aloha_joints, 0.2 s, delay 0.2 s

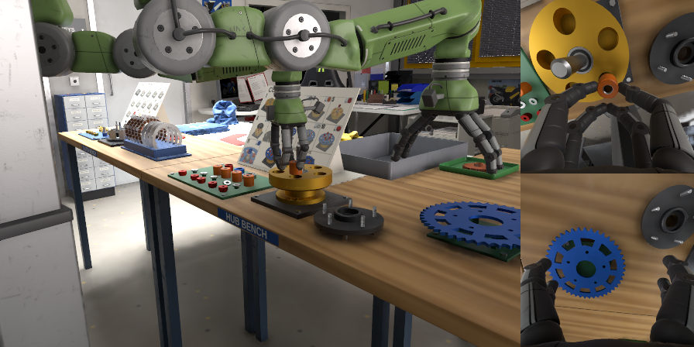R joints 27 -1 79 25 134 128 17, 506 -413 1002, 0 -1 -100, 0 100 -1, 126, tips 18 -85 140, 18 85 140, -18 85 140, -18 -85 140. L joints -37 -5 80 23 40 -119 140, 455 -83 965, 1 0 -100, -46 -89 0, 25, tips 18 21 146, 18 -20 146, -18 -5 146, -18 5 146. Torso joints 807. Base. Camera -272 -695 1183, 70 67 -25, 69 -72 -3
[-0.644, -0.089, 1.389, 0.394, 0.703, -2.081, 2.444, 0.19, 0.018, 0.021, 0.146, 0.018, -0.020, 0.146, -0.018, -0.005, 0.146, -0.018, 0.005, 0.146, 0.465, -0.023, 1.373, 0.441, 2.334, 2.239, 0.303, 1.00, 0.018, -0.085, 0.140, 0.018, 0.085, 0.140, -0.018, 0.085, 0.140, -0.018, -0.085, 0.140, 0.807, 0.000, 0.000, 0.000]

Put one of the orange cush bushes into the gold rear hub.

[-0.641, -0.094, 1.389, 0.398, 0.701, -2.077, 2.439, 0.08, 0.018, 0.010, 0.142, 0.018, -0.004, 0.141, -0.018, 0.010, 0.138, -0.018, -0.010, 0.138, 0.466, -0.022, 1.373, 0.441, 2.334, 2.239, 0.303, 1.00, 0.018, -0.085, 0.140, 0.018, 0.085, 0.140, -0.018, 0.085, 0.140, -0.018, -0.085, 0.140, 0.807, 0.000, 0.000, 0.000]
